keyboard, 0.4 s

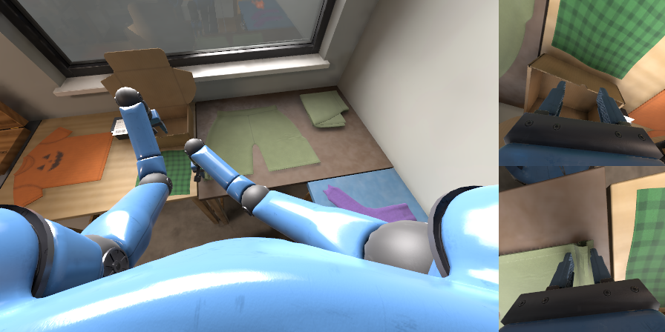R -211 747 381, 0 100 1, -99 0 -17, 33. L -431 598 526, -9 98 19, -90 0 -43, 60. Base. Camera 761, 0 87 50, 100 0 0

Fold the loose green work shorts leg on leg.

R> a1 z3
